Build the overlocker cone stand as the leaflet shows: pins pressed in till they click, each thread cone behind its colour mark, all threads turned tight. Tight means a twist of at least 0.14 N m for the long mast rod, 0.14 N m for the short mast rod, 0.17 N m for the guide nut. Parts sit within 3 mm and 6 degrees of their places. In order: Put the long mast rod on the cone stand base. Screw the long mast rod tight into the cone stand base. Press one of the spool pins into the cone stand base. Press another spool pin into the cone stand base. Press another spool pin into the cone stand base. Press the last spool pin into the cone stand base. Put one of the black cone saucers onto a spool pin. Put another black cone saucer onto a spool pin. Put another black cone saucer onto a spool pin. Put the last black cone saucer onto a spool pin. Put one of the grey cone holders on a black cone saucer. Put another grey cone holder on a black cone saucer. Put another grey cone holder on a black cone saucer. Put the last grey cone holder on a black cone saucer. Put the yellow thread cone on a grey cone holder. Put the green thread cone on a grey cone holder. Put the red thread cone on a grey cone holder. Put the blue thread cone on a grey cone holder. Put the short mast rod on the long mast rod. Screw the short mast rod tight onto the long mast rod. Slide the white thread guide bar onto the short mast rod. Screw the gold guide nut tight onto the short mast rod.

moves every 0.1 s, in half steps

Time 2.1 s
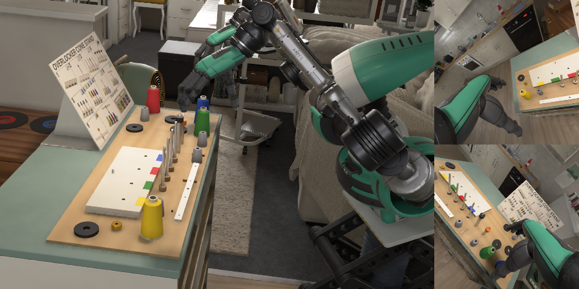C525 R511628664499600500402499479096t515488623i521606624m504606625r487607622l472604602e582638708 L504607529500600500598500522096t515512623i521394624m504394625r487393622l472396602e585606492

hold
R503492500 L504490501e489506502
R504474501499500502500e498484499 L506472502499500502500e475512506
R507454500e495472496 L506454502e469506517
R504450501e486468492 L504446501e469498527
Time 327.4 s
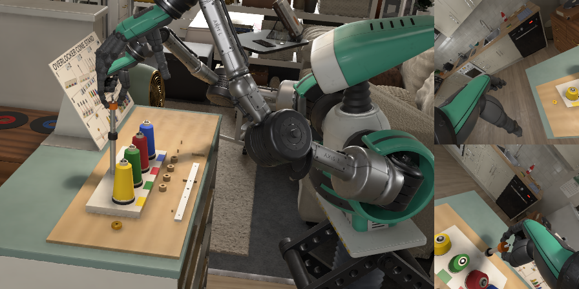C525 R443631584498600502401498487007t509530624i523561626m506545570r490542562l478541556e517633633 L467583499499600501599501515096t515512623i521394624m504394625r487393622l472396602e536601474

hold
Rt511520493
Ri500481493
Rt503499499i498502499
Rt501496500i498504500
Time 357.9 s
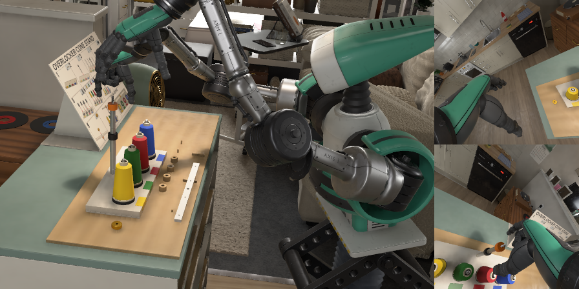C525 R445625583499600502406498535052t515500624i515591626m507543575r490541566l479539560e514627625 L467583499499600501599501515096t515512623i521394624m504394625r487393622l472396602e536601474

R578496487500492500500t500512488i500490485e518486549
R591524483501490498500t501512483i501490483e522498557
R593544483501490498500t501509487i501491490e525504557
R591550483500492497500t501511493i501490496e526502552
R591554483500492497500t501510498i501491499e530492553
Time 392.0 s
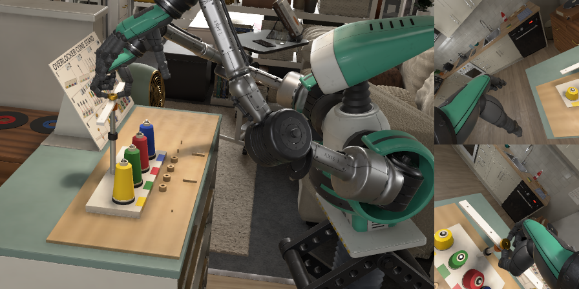C525 R442629585499600500403499476010t518529607i518564607m507544571r490542564l478540558e523619642 L468583499499600500599501515096t515512623i521394624m504394625r487393622l472396602e536601474

Rt499498500i501503500
Rt494499500i506501500
Rt489502500i510498500
R500500500t488503500i510496500
Rt493504500i505495499
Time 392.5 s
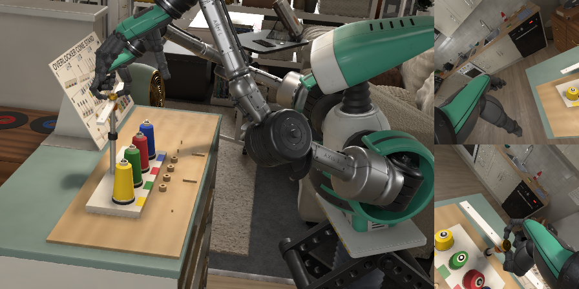C525 R442629585499600500403499476010t506529607i528563607m507544571r490542564l478540558e523619641 L467583499499600501599501515096t515512623i521394624m504394625r487393622l472396602e536601474

Rt501507499i500493498
Rt506510498i496490497
Rt507510497i495491497
Rt507506498
Ri495493496
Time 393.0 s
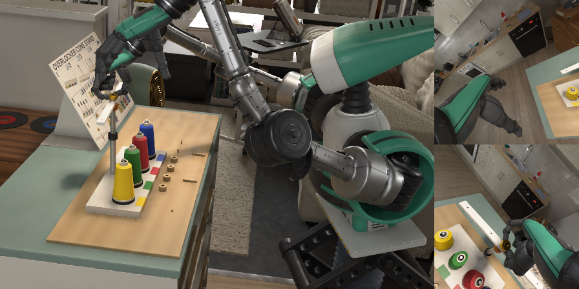C525 R442629585499600500403499476003t508533607i527559607m507544571r490542564l478540558e523619641 L467583499499600501599501515096t515512623i521394624m504394625r487393622l472396602e536601474

Rt508505497i495493496
Rt508506497i495494496
Rt508506496i495493496
Rt508506496i495493496
Rt508506496
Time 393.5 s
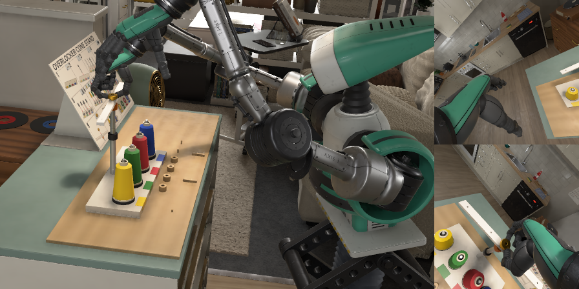C525 R442629585499600500403499476006t514532607i520562607m507544571r490542564l478540558e523619642 L468583499499600500599501515096t515512623i521394624m504394625r487393622l472396602e536601474

hold
Rt505507496
Rt502497499i500502500
Rt501496499i499505500
Rt500497500i500505500
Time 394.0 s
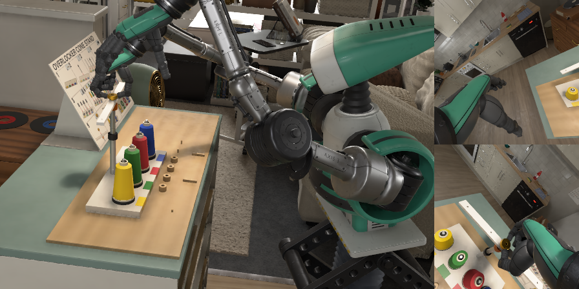C525 R442629585499600500403499476011t518528607i518564607m507544571r490542564l478540558e523619642 L468583499499600500599501515096t515512623i521394624m504394625r487393622l472396602e536601474

Rt496499500i504503500
Rt491501500i509499500
Rt489502500i511496500
Rt491503500i507495500
Rt497505499i501494499
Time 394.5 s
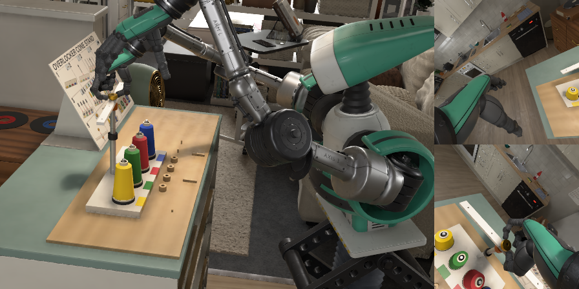C525 R442629585499600500403499476008t506530607i529562607m507544571r490542564l478540558e523619641 L467583499499600501599501515096t515512623i521394624m504394625r487393622l472396602e536601474

Rt503509498i496492497
Rt506510497i495490496
Rt507507498i496492497
Rt507506498i496493497
Rt508506498i495493496
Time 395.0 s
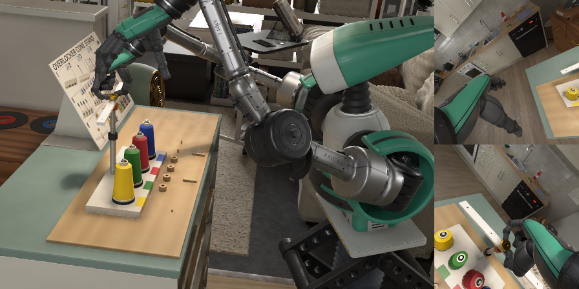C525 R442629585499600500403499476004t508533607i527559607m507544571r490542564l478540558e523619641 L467583499499600501599501515096t515512623i521394624m504394625r487393622l472396602e536601474

Rt508506497i495494496
Rt508506497i495493496
Rt508506496i495493496
Rt508506496
Rt507507496i498492496
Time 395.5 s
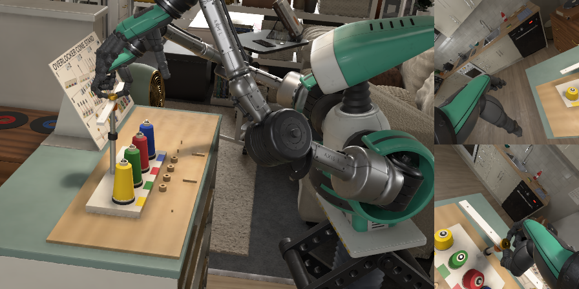C525 R442629585499600500403499476006t516532607i519562607m507544571r490542564l478540558e523619642 L468583499499600500599501515096t515512623i521394624m504394625r487393622l472396602e536601474

Rt506507496
Rt502498500i499501500
Rt501497499i499504500
Rt501496499i500505500
Rt498498499i502503499
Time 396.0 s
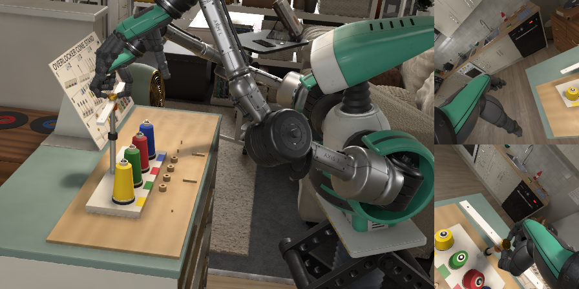C525 R442629585499600500403499476012t518527607i518566607m507544571r490542564l478540558e523619642 L468583499499600501599501515096t515512623i521394624m504394625r487393622l472396602e536601474

Rt493500500i507500500
Rt489502500i510497500
Rt489503500i510496500
Rt495504499i504495499
Rt501507499i498493498
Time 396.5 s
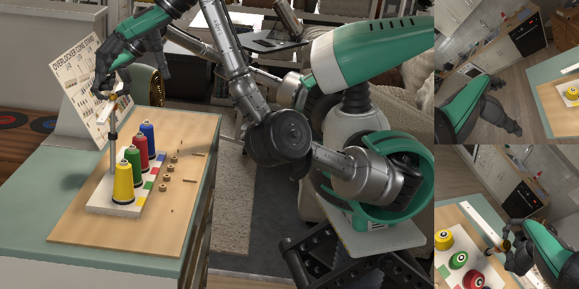C525 R442629585499600500403499476007t506530606i529561606m507544571r490542564l478540558e523619641 L467583499499600501599501515096t515512623i521394624m504394625r487393622l472396602e536601474

Rt506510498i495490497
Rt507508499i495492497
Rt507507498
Ri495493496
Rt507506497i495493496
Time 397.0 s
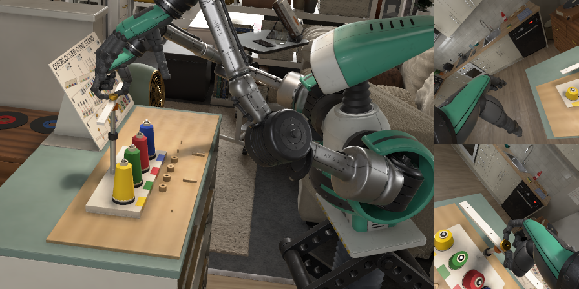C525 R442629585499600500403499476004t508533607i526560607m507544571r490542564l478540558e523619641 L467583499499600501599501515096t515512623i521394624m504394625r487393622l472396602e536601474

Rt508506497i495493496
Rt509506496i496493496
Rt508506496i496493496
Rt507507496
Rt506507496
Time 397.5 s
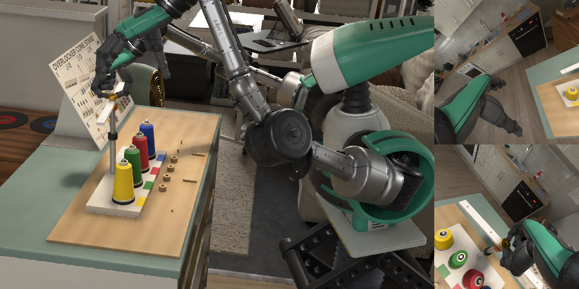C525 R442629585499600500403499476006t516532607i519562607m507544571r490542564l478540558e523619642 L468583499499600500599501515096t515512623i521394624m504394625r487393622l472396602e536601474

Rt503498500i499500500
Rt502497500i499503500
Rt502496499i499505500
Rt500497499i501504499
Rt495499499i505501499
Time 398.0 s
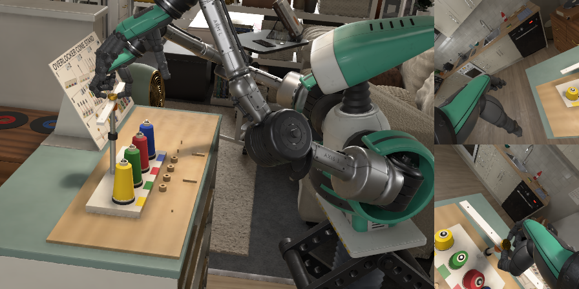C525 R442629585499600500403499476013t517527607i518566607m507544571r490542564l478540558e523619642 L468583499499600501599501515096t515512623i521394624m504394625r487393622l472396602e536601474

Rt490501500i509498500
Rt488503500i510496500
Rt492504500i506495500
Rt499506499i501493499
Rt505509498i496491497
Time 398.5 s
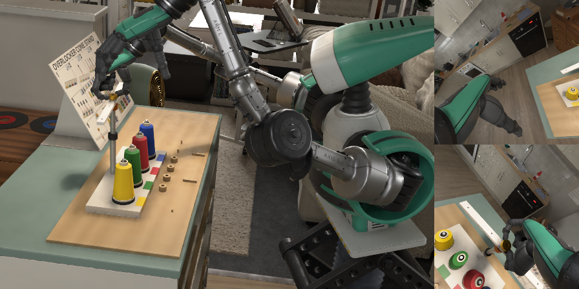C525 R442629585499600500403499476005t506532606i528560606m507544571r490542564l478540558e523619641 L467583499499600501599501515096t515512623i521394624m504394625r487393622l472396602e536601474

Rt507510498i495491497
Rt507507499
Rt507506498
Rt508506497i495493496
hold
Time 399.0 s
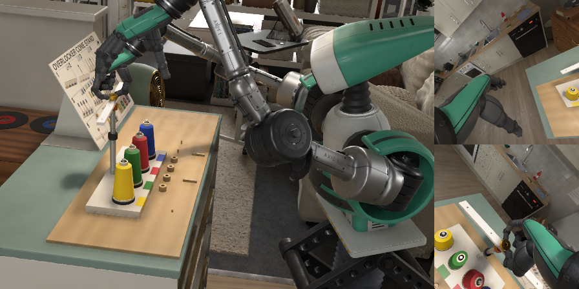C525 R442629585499600500403499476004t510533607i526560608m507544571r490542564l478540558e523619641 L467583499499600501599501515096t515512623i521394624m504394625r487393622l472396602e536601474

Rt508506496i494493495
Rt508506496
Rt508506496i496493496
Rt507507496
Rt506507496
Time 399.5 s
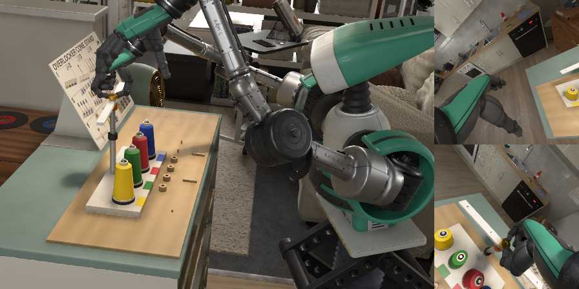C525 R442629585499600500403499476006t517531607i519562607m507544571r490542564l478540558e523619642 L468583499499600500599501515096t515512623i521394624m504394625r487393622l472396602e536601474

Rt503497500i499502500
Rt502496499i499505500
R501500496t500496500
Rt497498500i503503500
Rt492500500i508499500
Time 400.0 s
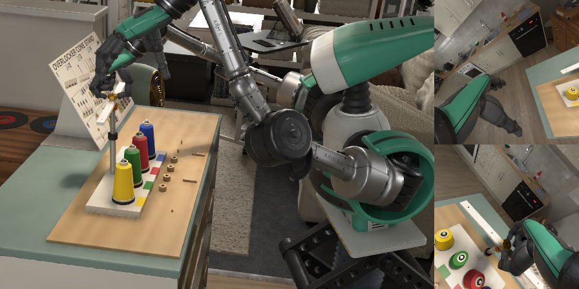C525 R442629585499600500403499476013t516527607i520566607m507544571r490542564l478540558e523619642 L468583499499600501599501515096t515512623i521394624m504394625r487393622l472396602e536601474

Rt488502500i510497500
Rt490503500i508495500
Rt496505499i503494499
Rt503508498i498492497
Rt506511497i495490496
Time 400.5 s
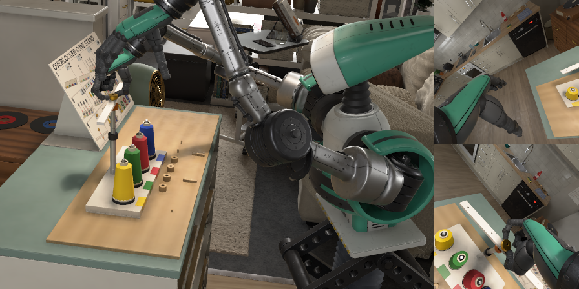C525 R442629585499600500403499476004t507533606i528559606m507544571r490542564l478540558e523619642 L467583499499600501599501515096t515512623i521394624m504394625r487393622l472396602e536601474

Rt507508499i495492497
Rt507506498
Ri495493496
Rt508506497i495493496
Rt508506497i495493496
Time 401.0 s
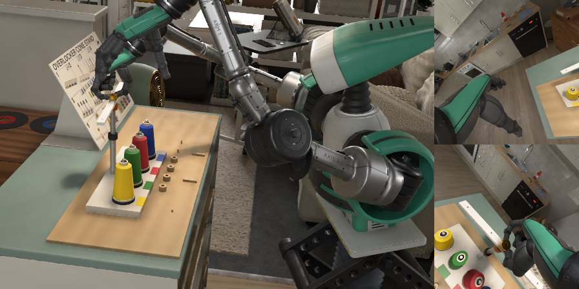C525 R442629585499600500403499476004t510533607i525560607m507544571r490542564l478540558e523619642 L467583499499600501599501515096t515512623i521394624m504394625r487393622l472396602e536601474

Rt508506497i495493496
Rt508506496i495493496
Rt507507496
Rt506507496
Rt502498499i499500499
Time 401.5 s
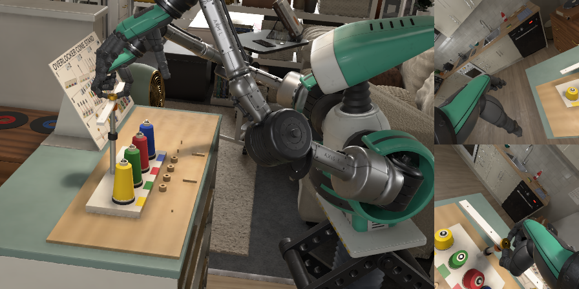C525 R442629585499600500403499476007t517531607i518562607m507544571r490542564l478540558e523619642 L468583499499600500599501515096t515512623i521394624m504394625r487393622l472396602e536601474

Rt502497499i500503499
Rt501496499i499505499
Rt499498500i502503500
Rt494499500i506501500
Rt489502500i510498500
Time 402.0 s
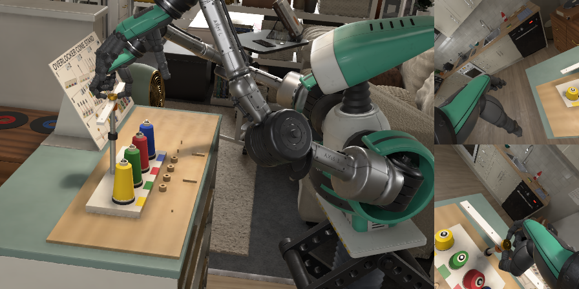C525 R442629585499600500403499476013t514527607i522566607m507544571r490542564l478540558e523619642 L468583499499600501599501515096t515512623i521394624m504394625r487393622l472396602e536601474

Rt489503500i510496500
Rt493504500i505495500
Rt500507499i499493499
Rt505510498i495491497
Rt507510497i495491496
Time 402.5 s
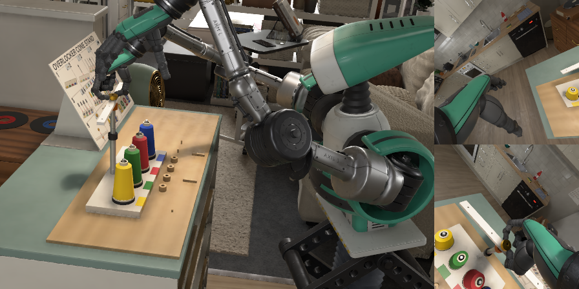C525 R442629585499600500403499476003t507534607i527560607m507544571r490542564l478540558e523619642 L467583499499600501599501515096t515512623i521394624m504394625r487393622l472396602e536601474

Rt507506498i496492497
Ri496493497
Rt508505497i495493496
Rt508506497i495493496
Rt508506497i495493496
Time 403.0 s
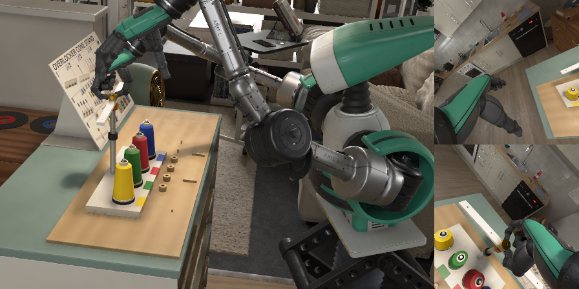C525 R442629585499600500403499476005t511533607i524561607m507544571r490542564l478540558e523619642 L467583499499600501599501515096t515512623i521394624m504394625r487393622l472396602e536601474

Rt508506496i496493496
Rt508506496i497492496
hold
Rt505507496
Rt502497499i499502499
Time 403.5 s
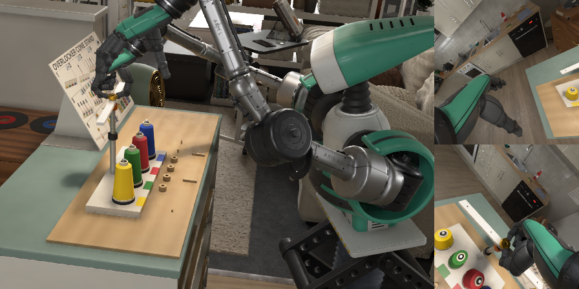C525 R442629585499600500403499476007t517531607i519562607m507544571r490542564l478540558e523619642 L468583499499600500599501515096t515512623i521394624m504394625r487393622l472396602e536601474

Rt501496499i498505499
Rt500496500i499505500
Rt496499500i504502500
Rt491501500i509499500
Rt488502500i511496500
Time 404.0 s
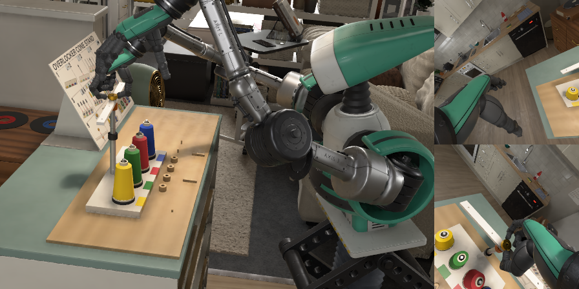C525 R442629585499600500403499476012t511528607i524566607m507544571r490542564l478540558e523619642 L468583499499600501599501515096t515512623i521394624m504394625r487393622l472396602e536601474

Rt491503500i507495500
Rt498505499i502494499
Rt504509498i497492497
Rt506511498i494490497
Rt507507499i495492497
